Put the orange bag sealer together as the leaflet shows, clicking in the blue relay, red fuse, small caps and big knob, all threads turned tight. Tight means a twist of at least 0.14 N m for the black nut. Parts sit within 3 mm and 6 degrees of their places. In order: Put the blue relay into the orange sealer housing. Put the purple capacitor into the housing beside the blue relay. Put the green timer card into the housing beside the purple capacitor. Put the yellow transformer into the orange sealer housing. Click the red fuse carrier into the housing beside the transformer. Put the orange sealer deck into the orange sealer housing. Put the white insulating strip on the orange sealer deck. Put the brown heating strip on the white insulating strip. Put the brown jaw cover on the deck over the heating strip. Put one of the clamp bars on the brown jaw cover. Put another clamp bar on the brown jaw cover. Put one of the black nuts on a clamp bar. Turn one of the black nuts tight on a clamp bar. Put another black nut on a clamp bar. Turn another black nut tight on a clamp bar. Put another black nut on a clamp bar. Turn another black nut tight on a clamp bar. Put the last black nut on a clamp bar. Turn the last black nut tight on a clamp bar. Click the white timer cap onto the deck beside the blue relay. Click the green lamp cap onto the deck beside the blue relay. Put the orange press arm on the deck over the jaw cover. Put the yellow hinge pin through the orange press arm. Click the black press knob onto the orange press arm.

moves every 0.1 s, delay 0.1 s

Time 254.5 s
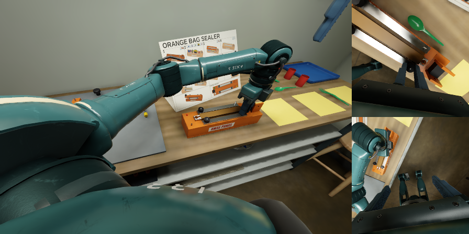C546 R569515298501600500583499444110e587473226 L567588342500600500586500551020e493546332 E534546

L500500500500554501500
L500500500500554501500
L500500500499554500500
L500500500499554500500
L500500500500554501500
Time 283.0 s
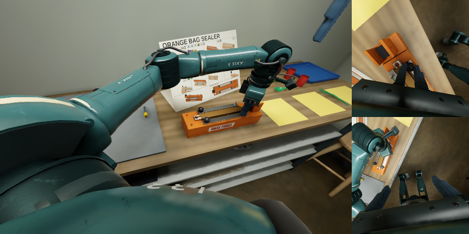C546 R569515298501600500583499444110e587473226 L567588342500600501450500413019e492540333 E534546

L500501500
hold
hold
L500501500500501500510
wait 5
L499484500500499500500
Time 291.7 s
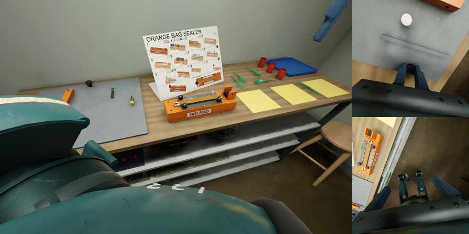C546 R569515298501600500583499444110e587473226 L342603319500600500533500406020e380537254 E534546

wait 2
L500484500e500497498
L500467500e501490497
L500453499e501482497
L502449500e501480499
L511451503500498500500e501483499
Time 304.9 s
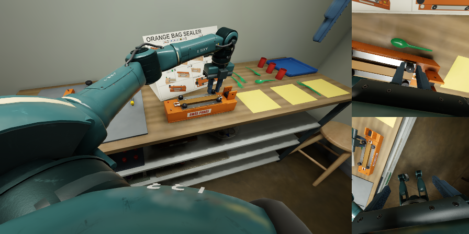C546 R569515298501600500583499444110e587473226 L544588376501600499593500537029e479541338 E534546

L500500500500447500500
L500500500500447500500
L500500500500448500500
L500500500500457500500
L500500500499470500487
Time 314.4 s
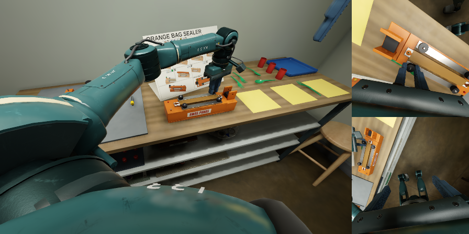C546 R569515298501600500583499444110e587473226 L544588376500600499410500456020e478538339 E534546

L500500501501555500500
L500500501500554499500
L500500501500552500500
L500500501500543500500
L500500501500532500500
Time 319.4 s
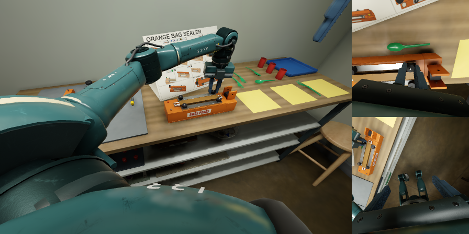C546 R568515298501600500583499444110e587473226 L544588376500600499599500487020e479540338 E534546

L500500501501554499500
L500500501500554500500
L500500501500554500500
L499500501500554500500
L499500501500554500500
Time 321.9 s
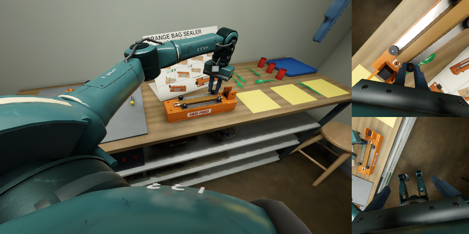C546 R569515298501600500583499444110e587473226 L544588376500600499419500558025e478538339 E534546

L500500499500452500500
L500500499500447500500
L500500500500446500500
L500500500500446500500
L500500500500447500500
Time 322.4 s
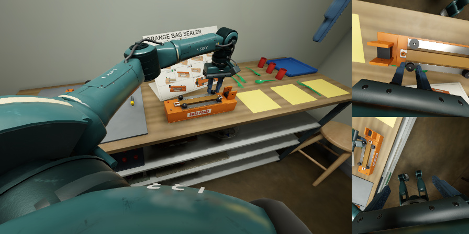C546 R569515298501600500583499444110e587473226 L543588376500600500402500482029e478538339 E534546

L501500500500447500500
L501500500500446500500
L500500500500446500500
L500500500500446500500
L500500500500446500500
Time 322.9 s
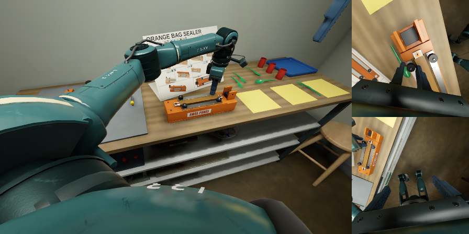C546 R569515298501600500583499444110e587473226 L544588376500600499469500405029e478538339 E534546

L500500500500446500500
L500500500500446500500
L500500500500446500500
L500500500500446501500
L500500500500446501500
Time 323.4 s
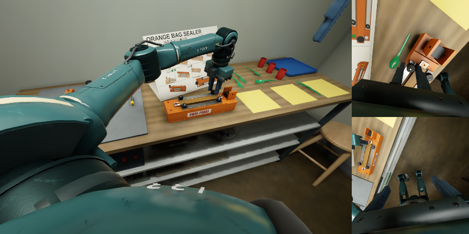C546 R569515298501600500583499444110e587473226 L544588376501600499562499422029e478539339 E534546

L500500500500447500500
L500500500500446500500
L500500500500446500500
L500500500500446500500
L499500500500446500500e499505500
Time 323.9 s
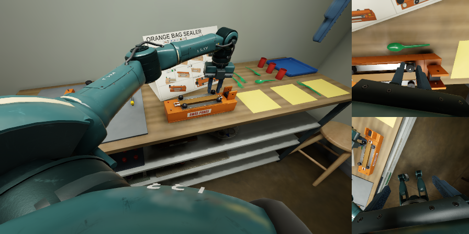C546 R569515298501600500583499444110e587473226 L544588376501600499600499508029e479539338 E534546

L499500500500446501500
L500500500500446501500
L501500500500446500500
L500500500500446500500
L500500500500448500500
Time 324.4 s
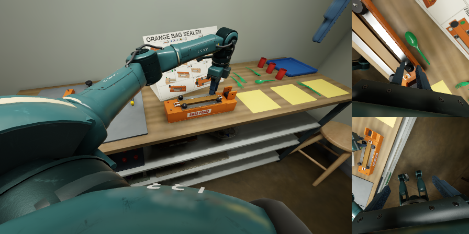C546 R568515298501600500583499444110e587473226 L544588376501600500549500587029e479541338 E534546

L500500500500457500500
L500500500500471500485
L500500500500494500500
L500500500500516500500
L500500501500536500500
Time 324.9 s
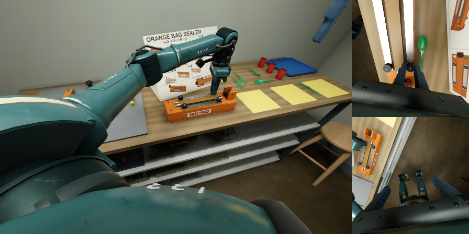C546 R569515298501600500583499444110e587473226 L544588376500600499504501600020e479542338 E534546

L500500501500548500500
L500500501500554500500
L500500501500555500500
L500500501500554499500
L500500501500554499500
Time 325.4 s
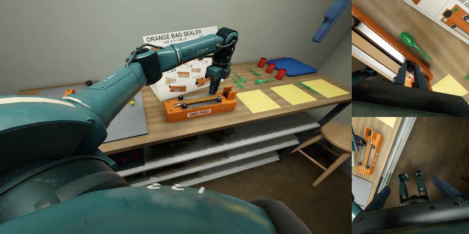C546 R569515298501600500583499444110e587473226 L544588376500600499579501561020e479541338 E534546

L500500501501555499500
L500500501501555500500
L500500501500554500500
L500500501500553500500
L500500501500554499500
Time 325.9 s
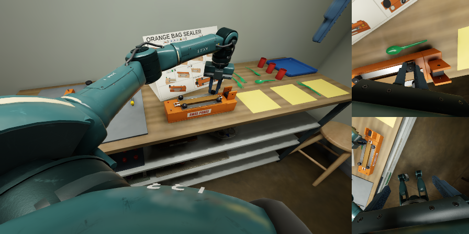C546 R568515298501600500583499444110e587473226 L544588376500600499595499468020e479540338 E534546

L500500501500554500500
L500500501500554500500
L499500501500554500500
L499500501500554499500
L499500501500554499500
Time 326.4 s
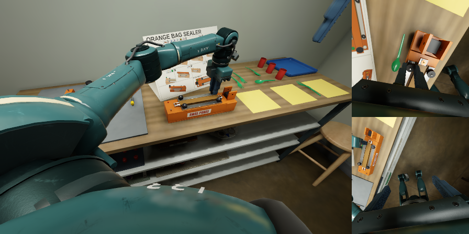C546 R569515298501600500583499444110e587473226 L544588376500600499526499403019e479539338 E534546

L499500501500554500500
L499500501500554500500
L499500501500554500500
L499500501501553500500
L499500502501554500500
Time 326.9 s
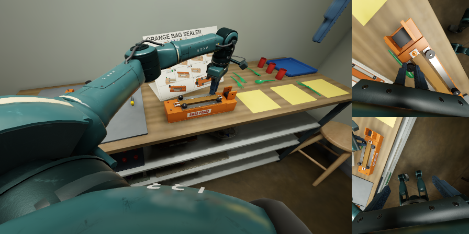C546 R568515298501600500583499444110e587473226 L544588376500600499434499425019e478539339 E534546

L499500502500554500500
L500500502500554500500
L500500502500553500500
L500500502500554499500
L500500502500552499500
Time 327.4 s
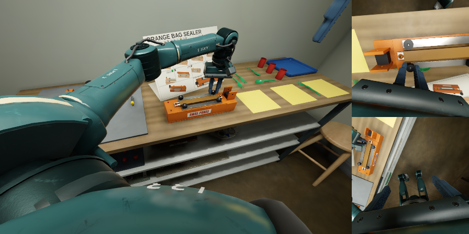C546 R569515298501600500583499444110e587473226 L544588376500600499401500513019e479538339 E534546

L500500502501543499500
L500500502501531500500
L500500502501517500500
hold
hold
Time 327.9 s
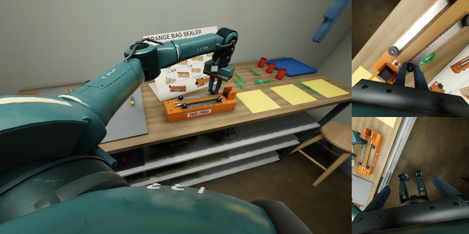C546 R569515298501600500583499444110e587473226 L544588376500600499424501565019e478538339 E534546

L500500500500500500500
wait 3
L500500501500489500510
L500500501500476500500
L500500501501461500500
L501500500501451500500
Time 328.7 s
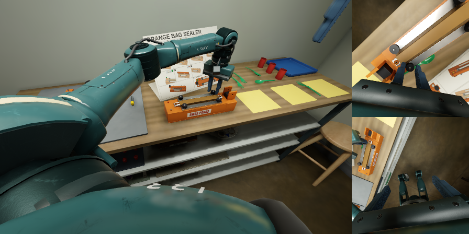C546 R569515298501600500583499444110e587473226 L543588376500600499415501552029e478538339 E534546

L500500500500446500500
L500500500499445500500
L500500500500445500500
L500500500500445500500
L500500500500445500500
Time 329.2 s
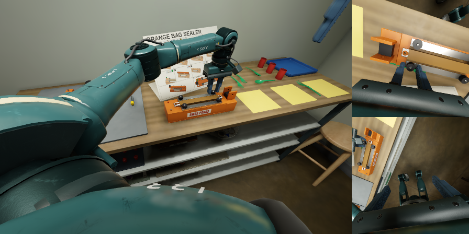C546 R569515298501600500583499444110e587473226 L544588376500600499408500461029e478538339 E534546

L500500500500445500500
L500500500500445500500
L500500500500445500500
L500500500500445500500
L500500500500446500500
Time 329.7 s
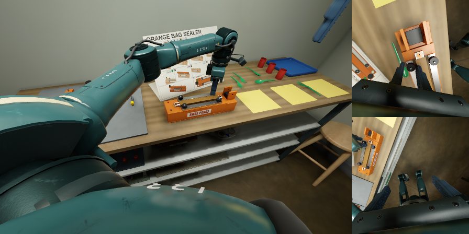C546 R569515298501600500583499444110e587473226 L544588376501600499473500404029e478539339 E534546

L500500500500456501500
L500500500500470501485
L501500500500494500500
L500500500500517500500
L499500501500537500500
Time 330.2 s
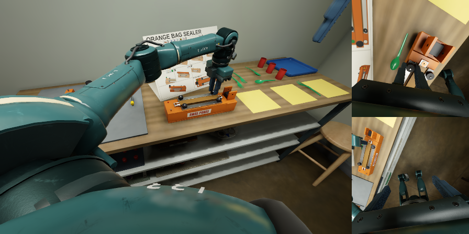C546 R569515298501600500583499444110e587473226 L544588376500600499544499410021e479539339 E534546

L499500501500547500500
L499500501500541499492
L499500501500528499504
L500500501500521500500
L500500500500496500500
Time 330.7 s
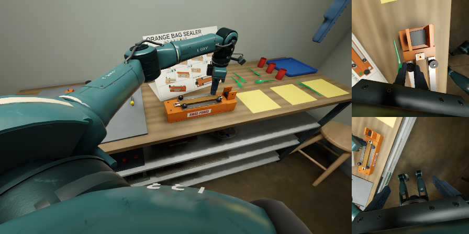C546 R568515298501600500583499444110e587473226 L544588376501600499482499402019e478539339 E534546

hold
hold
hold
hold
L500500500500508500490
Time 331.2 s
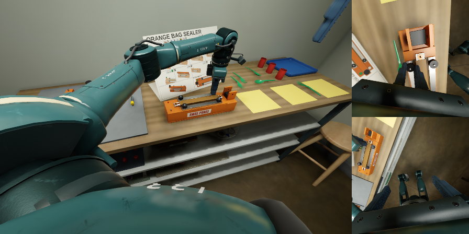C546 R569515298501600500583499444110e587473226 L544588376501600499486499401019e478539339 E534546

L500500500500516500500
L500500500500520500500
L500500500500519500500
L500500500500513500500
hold
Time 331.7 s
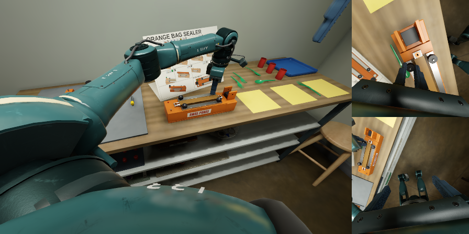C546 R569515298501600500583499444110e587473226 L544588376501600499461499408019e478538339 E534546

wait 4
L501500500
hold
hold
L501500500500507500500
L501500500500513500500
L501500500500516500500
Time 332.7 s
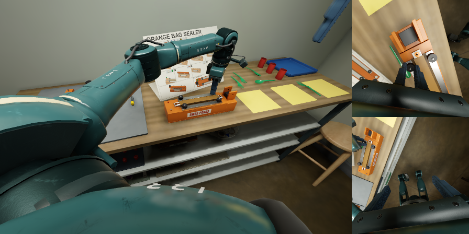C546 R569515298501600500583499444110e587473226 L544588376500600499456499410019e478538339 E534546

L501500500500515499500
L501500500500510499500
L501500500500505500500
hold
hold
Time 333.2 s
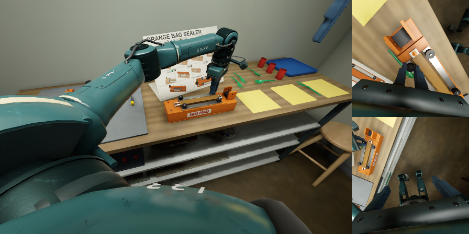C546 R569515298501600500583499444110e587473226 L544588376500600499441499419019e479538339 E534546

L501500500500502500510
hold
hold
hold
hold
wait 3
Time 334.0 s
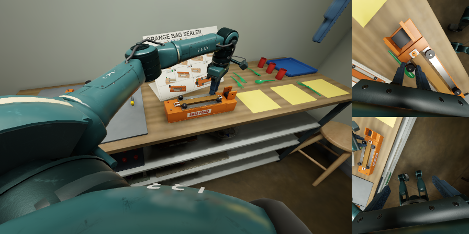C546 R569515298501600500583499444110e587473226 L544588376500600499439499420029e479538338 E534546

hold
hold
Re498506501 L498484499
L494469498500499500500
L477468495
L459479491500498500505
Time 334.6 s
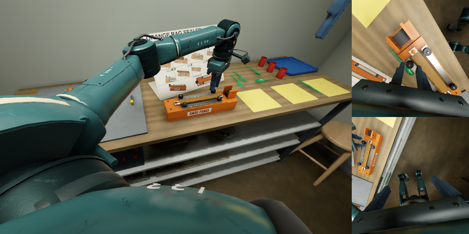C546 R569514298501600499583499444110e587472226 L543580375500600499440500420029e478534339 E534546

L447491488500497500500
L444498487500497500500
L443501486499497500500
L443502486499497501500
L443502486499497501500
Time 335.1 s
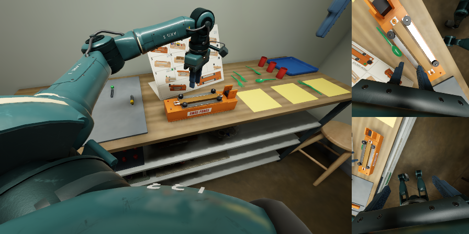C546 R569514298501600500583499444110e587472226 L521574370501600500443501418034e448534341 E534546

L443502486
L443502487499498500500
L443502487499497500500
L444502487499497501500
L444503486500497501500
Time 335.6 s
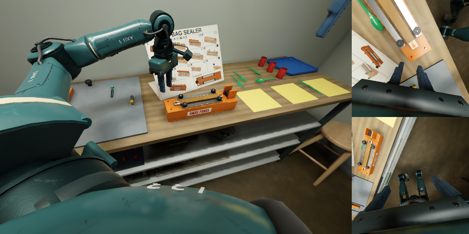C546 R569514298501600500583499444110e587472226 L488575362501600500447501415034e420536333 E534546

L444504486
L444505487499498500500
L445506487499497501500
L445506487499497501500
L445506487500497500500
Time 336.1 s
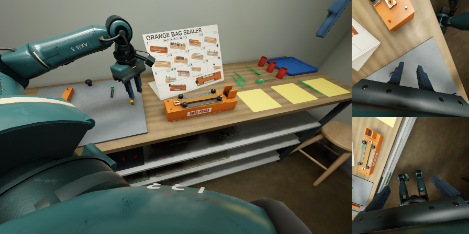C546 R569514298501600500583499444110e587472226 L458577355501600500451500413034e397536314 E534546

L445507487
L445507487500498501500e477499455
L445507487499497501500
L445507487500497500500
L444507487500497500500
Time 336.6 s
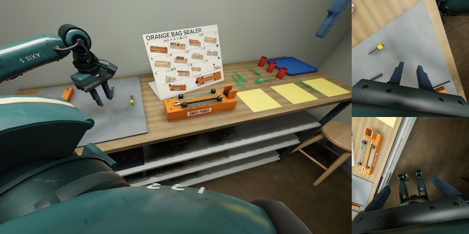C546 R568514298501600500583499444110e587472226 L429581349500600500455500411034e383534289 E534546

L445507487500497501500e492500462
L446507487e495500466
L446507487500498501500e497500470
L444507487500497501500e498501472
L444507488500497500500
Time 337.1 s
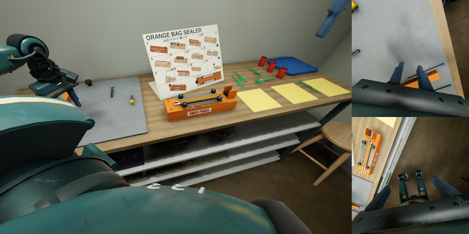C546 R569514298501600500583499444110e587472226 L400585341500600500459500409034e379533269 E534546

L446507488500497500500
L447506488
L450506488500498501500e500503491
L459505490500498501500
L471504493
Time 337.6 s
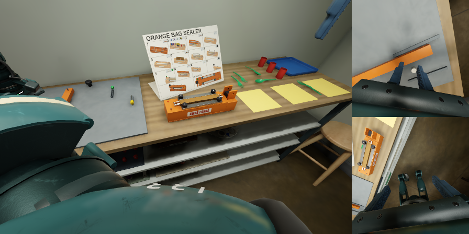C546 R569514298501600500583499444110e587472226 L374588336500600500463500407034e379534260 E534546

L485502497
L495500499
hold
L500500500500499500500
hold
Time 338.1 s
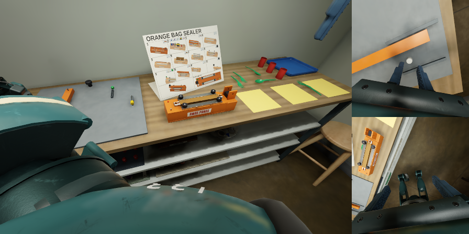C546 R569514298501600500583499444110e587473226 L364590333500600500464500407034e379535259 E534546

hold
L500512502
L500523503500501500500
L500526503
L500522502501500499500e500509502
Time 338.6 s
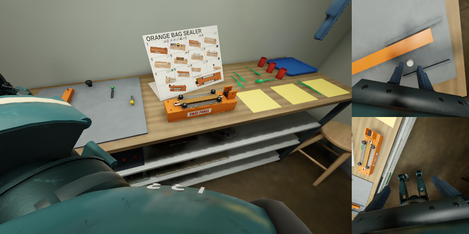C546 R569514298501600500583499444110e587473226 L364596334500600500464500407034e379536260 E534546

L500518501
L500514500
L500507500
hold
L500500500
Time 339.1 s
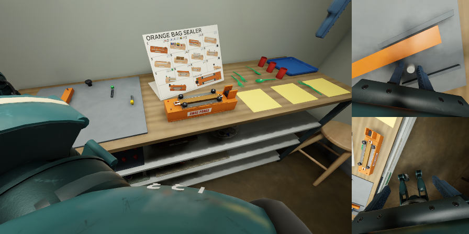C546 R568514298501600500583499444110e587472226 L364603334501600501465501406034e379538260 E534546

L500500500500500500465
hold
hold
hold
hold
hold
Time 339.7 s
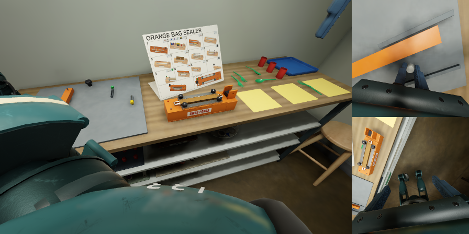C546 R568514298501600500583499444110e587472226 L364603334501600501465501406020e379538260 E534546

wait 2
L500484500
L500467500
L500453499e500490499
L503450500500501500500e500491501
L518458502500505500500
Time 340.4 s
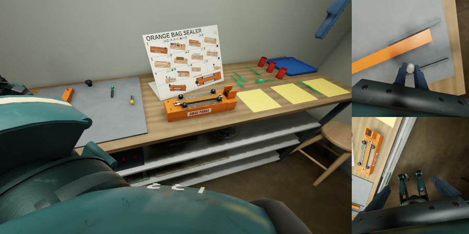C546 R568514298501600500583499444110e587473226 L364588334501600501465501406020e379535260 E534546

L535471504499509500500
L548484505499511500500
L553494506499511500500
L555499506500511500500e500502511
L556501506500511499500e500504515
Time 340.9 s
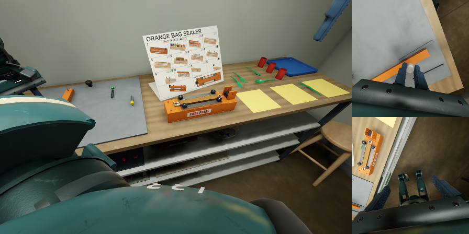C546 R569515298501600500583499444110e587473226 L385578336500600500449500414020e379532261 E534546

L556501505500511499500e500504517
L556500505500511499500e501502523
L555500506500511500500
L555500506500511500500
L555501506500511499500
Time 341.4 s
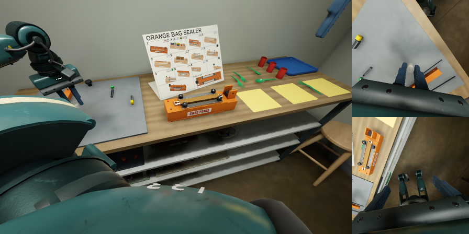C546 R568514298501600500583499444110e587472226 L414577340500600501433500426020e379532271 E534546

L555501506500511499500
L555500506500511499500
L555500506500511500500
L555500505499511500500
L555500506500511499500
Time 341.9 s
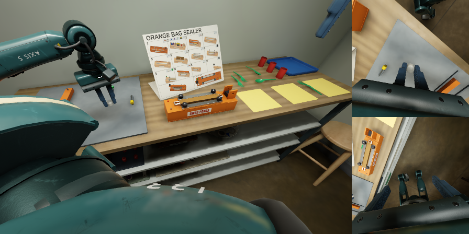C546 R569514298501600500583499444110e587472226 L443577343500600500420500441020e384533293 E534546

L555500506500511499500
L555501506500511500500
L555501506500511500500
L556500506500511499500e541506542
L555501506500511499500e543504537
